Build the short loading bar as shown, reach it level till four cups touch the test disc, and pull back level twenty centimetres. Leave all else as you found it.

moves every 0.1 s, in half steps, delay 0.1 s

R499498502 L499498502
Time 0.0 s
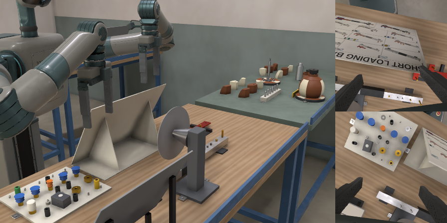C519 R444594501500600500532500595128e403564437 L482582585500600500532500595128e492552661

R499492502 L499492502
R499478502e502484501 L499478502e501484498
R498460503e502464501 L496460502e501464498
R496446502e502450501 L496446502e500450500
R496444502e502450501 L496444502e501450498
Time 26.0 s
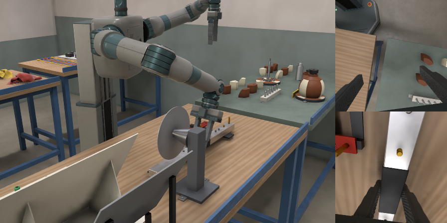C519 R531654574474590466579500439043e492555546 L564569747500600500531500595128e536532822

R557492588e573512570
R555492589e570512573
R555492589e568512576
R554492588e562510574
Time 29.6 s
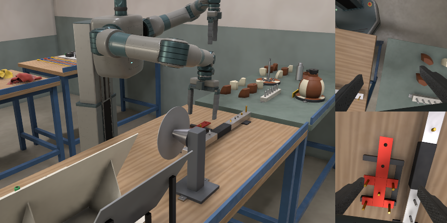C519 R536637623497600493580498440120e501551554 L564569747500600500531500595128e536531822

R476524499
hold
R496504499
R496500499
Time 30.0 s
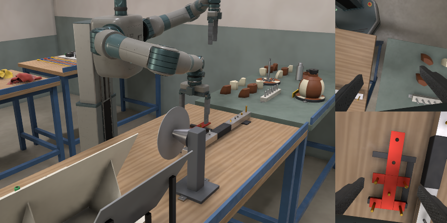C519 R530642623500600500579500439120e494555548 L564570747500600500531500595128e536531822

hold
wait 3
R497500498
hold
hold
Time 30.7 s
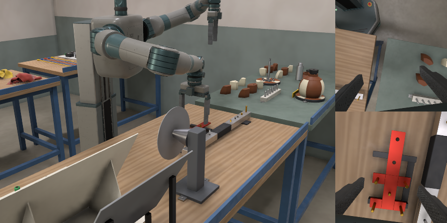C519 R529642623500600500579500439120e494556548 L564569747500600500531500595128e536531822

hold
R498512499
R498524499
R497542498
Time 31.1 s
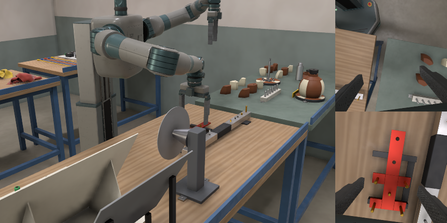C519 R529643622500600500579500439120e494556548 L564569747500600500531500595128e536531822

R497548498
R497548498
R500540497e504522505
R498532499
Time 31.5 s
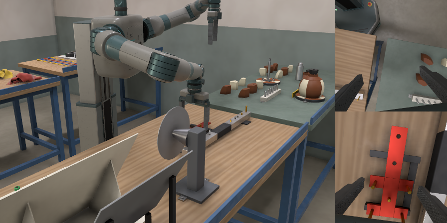C519 R529651622500600500579500439120e494561548 L564569747500600500531500595128e536531822

R498526499
hold
hold
R497500500
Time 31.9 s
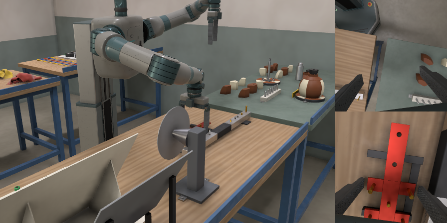C519 R529656622500600500579500439120e494564549 L564569747500600500532500595128e536532822

R497500500500498500460
R497500500500498500460
R498498499500500500460
R498498499500500500490
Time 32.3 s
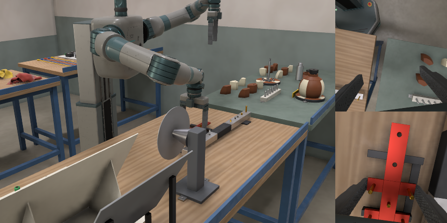C519 R529656622500600500580500440103e495564549 L564569747500600500531500595128e536532822

R498498499500500500490
R498498499500500500490
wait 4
R497484500
R497466498
R496440495
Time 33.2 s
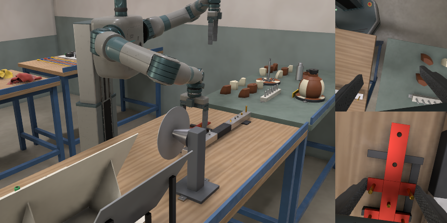C519 R529655622500600500580500439103e495564549 L564569747500600500531500595128e536532822

R494422488
R486424465e469448472
R480438437e444456455
R473464412e422470444
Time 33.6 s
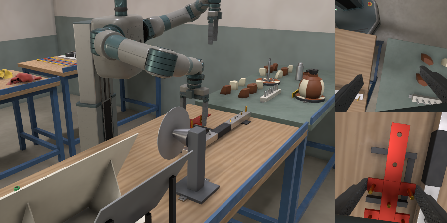C519 R529643619500600500580500440103e492557546 L564569747500600500531500595128e536532822

R468486396e407484440
R466498389e400492443
R466500389e398492446
R468500396
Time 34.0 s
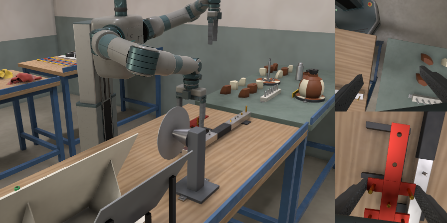C519 R523640601500600500580500440103e477553536 L564569747500600500532500595128e536532822

R470500407
R477498430500502500500
R483500452
R492500474
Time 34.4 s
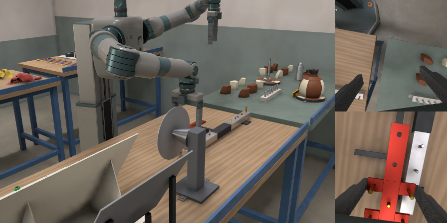C519 R519640586500600500579500439103e461552529 L564569747500600500531500595128e536532821

R496498489
hold
hold
hold
hold
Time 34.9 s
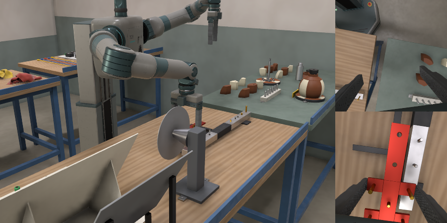C519 R518641584500600500579500439103e458552528 L564569747500600500532500595128e536532821

hold
R499498502
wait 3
R510498493
R523500482
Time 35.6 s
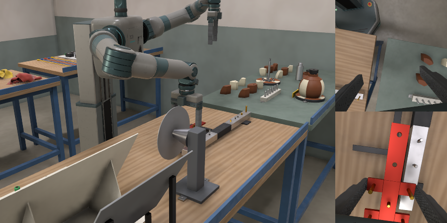C519 R518641584500600500579500439103e458552528 L564569747500600500531500595128e536532821

R538502469
R545504464
R542506467e518498506
R534508475498500499500e518500506
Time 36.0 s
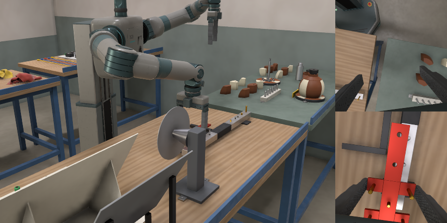C519 R525641579500600501579501439103e459553529 L564569747500600500531500595128e536532821

R519510484e518498506
R508514493e510506503 Le505506496
R500516497e508508503
R500516500
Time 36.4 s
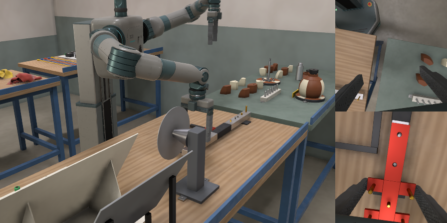C519 R529644576500600500579500439103e462553529 L564569747500600500531500595128e536532821

R497522500
R497524500
R497524500
R497522500
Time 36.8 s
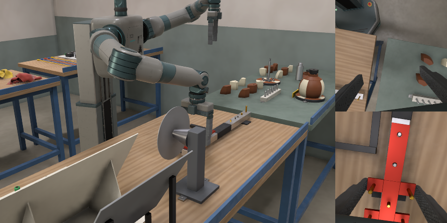C519 R529648576500600500579500439103e462554530 L564569747500600500531500595128e537532821

R497516500
hold
hold
hold
R499500502500500500520
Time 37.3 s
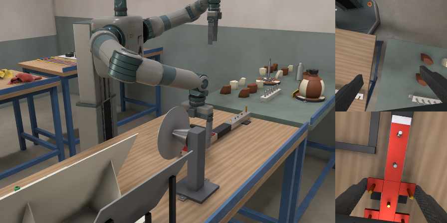C519 R529651576500600500579500439103e463556530 L564569747500600500531500595128e537532821

hold
hold
hold
R498488499
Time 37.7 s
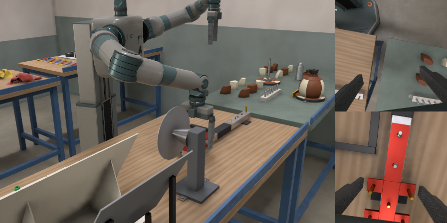C519 R529651577500600500579500439123e463556530 L564569747500600500531500595128e537532821

R498470499
R498446499
R497422500
R491406498
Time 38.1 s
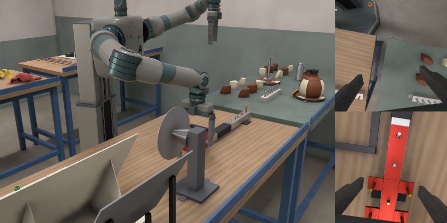C519 R529647576500600500579500439123e462555530 L564569747500600500531500595128e537532821

R482400491e474454491 Le502498497
R458404476e445454484
R425412456
R397420437
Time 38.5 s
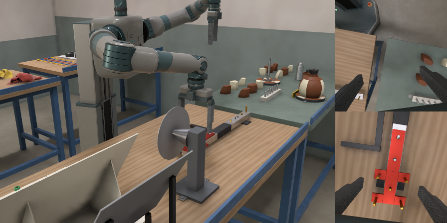C519 R526631575500600500579499439123e457547528 L564569747500600500531500595128e536532821

R378426429
R372432424
R370438423
R369444421
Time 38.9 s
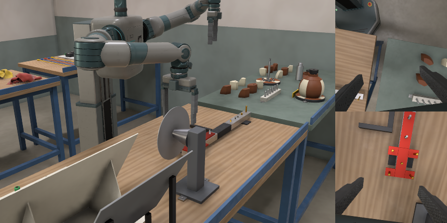C519 R508618564501600500579499439123e432545524 L564569747500600500532500595128e536532821

R366452422500498503500
R363460419
R361468418
R361474415
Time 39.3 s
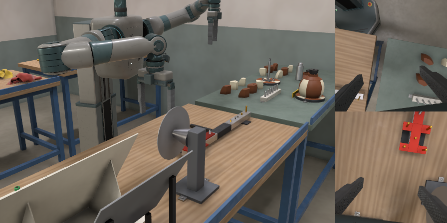C519 R485609550501600500580499440123e403549526 L564569747500600500531500595128e537532821

R358478416e365548553
R358478416e376548559
R360480417e383524562
R360480417e384488568
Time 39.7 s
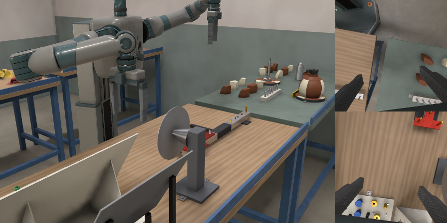C519 R461605536501600500580499440123e378557535 L564569747500600500531500595128e537532821

R358480416e390452570
R358476416e399424574 Le502500497
R360474417e413418572
R369474421e433434562
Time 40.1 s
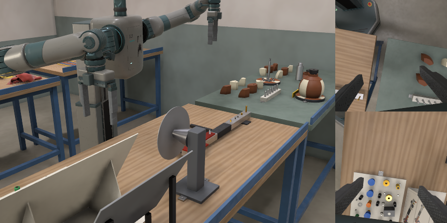C519 R438602522501600501580500440123e359553547 L564569747500600500531500595128e537532821

R383478429e450438553
R406484445e466458539
R432488461e477472528
R460492477
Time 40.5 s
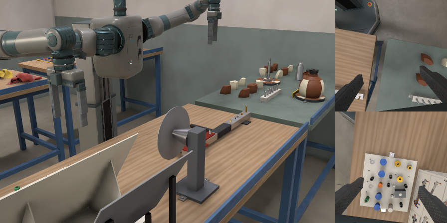C519 R417598509500600501580500440123e348542557 L564569747500600500531500595128e537532821

hold
R492498497
R497498500
hold
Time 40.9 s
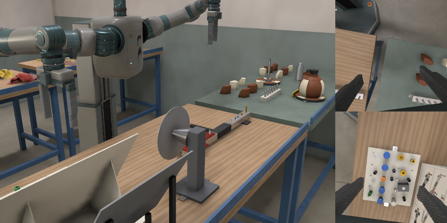C519 R412597506500600500580500440123e347541559 L564569747500600500531500595128e537532821

hold
hold
hold
R499498504
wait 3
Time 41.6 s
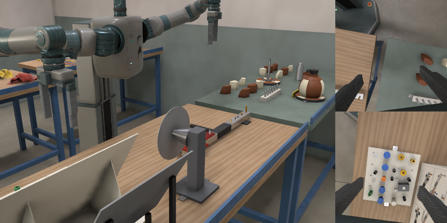C519 R412597506500600500580500440123e347541559 L564569747500600500531500595128e537532821

R496514509500498500460
R491536516500494500460
R484574531500488500460
R480604543500484500460e472522531
R476624555500480500461e468530536
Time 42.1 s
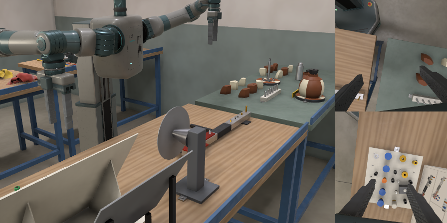C519 R411603508500600500582500442070e345541561 L564569747500600500531500595128e537532821

R476628559500480497500e470534537
R476618559500480497500e468528539
R477608558501482498500e472526534
R478596556500484500500e480520527
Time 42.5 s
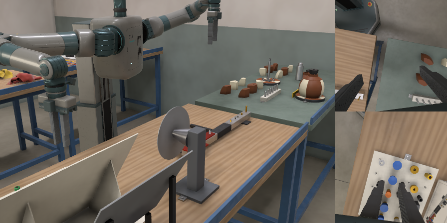C519 R407625518500600500588500452031e340546568 L564569747500600500531500595128e537532821

R478586553500486500500e480522527
R480568543500488500500
R486546532
R491524518500496500500
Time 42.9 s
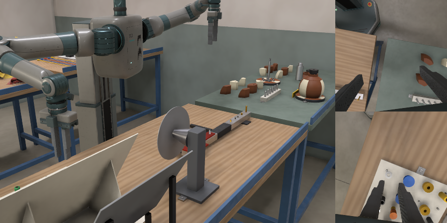C519 R404641526500600500592500460031e336550572 L564569747500600500531500595128e537532821

hold
hold
hold
R498510499
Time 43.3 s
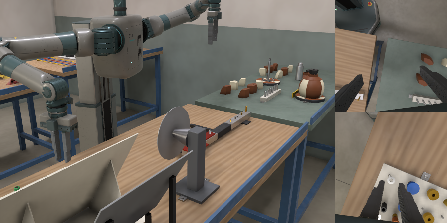C519 R403644529500600500592500462031e336550573 L564569747500600500531500595128e537532821

R497524498
R497542498
R497550500e506524492
R497548500
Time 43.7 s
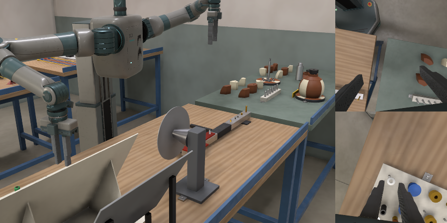C519 R403649528500600500592500462031e336551572 L564569747500600500531500595128e537532821

R497540500
R499530502
R499524502
hold
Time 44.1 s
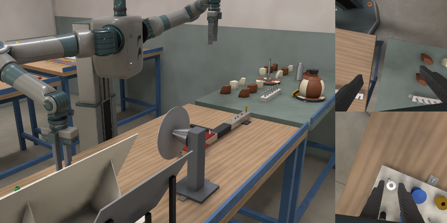C519 R403656528500600500592500462031e337555571 L564569747500600500531500595128e537532821

hold
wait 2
R497500500500500500469
hold
hold
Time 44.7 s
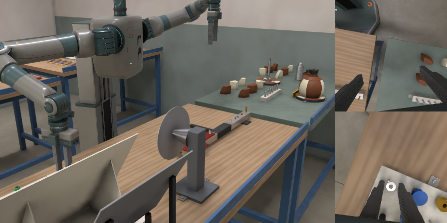C519 R403657528500600500592500462021e338555570 L564569747500600500531500595128e537532821

hold
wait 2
R499484502
R499466502e494492508
R499440502e489482514
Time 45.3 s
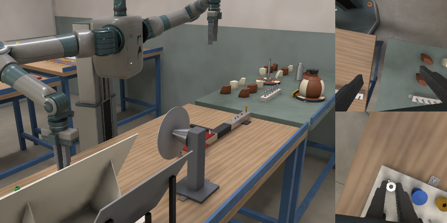C519 R403656528500600500592500462020e338555570 L564569747500600500531500595128e537532821

R500422503e488476516
R514404508e492466511 Le500500500
R534400515e502466497
R571422528e522480467
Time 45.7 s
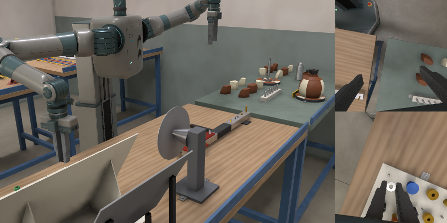C519 R404642528500600500592500462020e336551573 L564569747500600500531500595128e537532821

R608452543e545494436
R633478553e567504410
R641490556e583514400
R642494557e595516397
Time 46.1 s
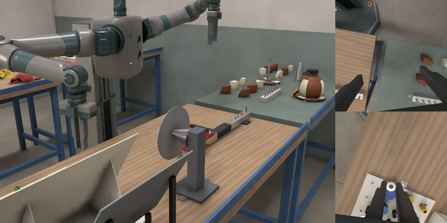C519 R422634535499600500592501462020e342549564 L564569747500600500531500595128e537532821

R641494559e612514394
R641494559e625514397
R641492559
R641494559
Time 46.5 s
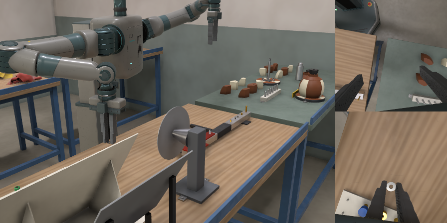C519 R447633545499600500592501462020e361551546 L564569747500600500532500595128e537532821

R640494560
R639496565
R638494566
R636496569
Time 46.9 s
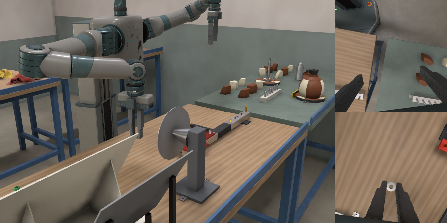C519 R472632555499600500592501462020e388552530 L564569747500600500531500595128e537532821

R634496571
R634496575e682500481
R632496577e679500495
R631498579e677496508
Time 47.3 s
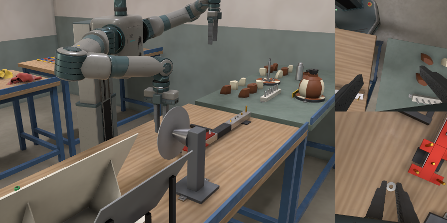C519 R495632567499600500592501462020e420553524 L564569747500600500531500595128e537532821

R631498579e674498521
R630498580
R630498580
R627498581
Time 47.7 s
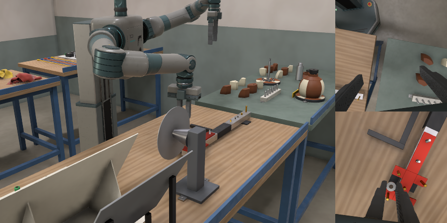C519 R518632580499600500592501462020e450552526 L564569747500600500531500595128e536532821

R624500578
R610510567
R588522553
R555530534
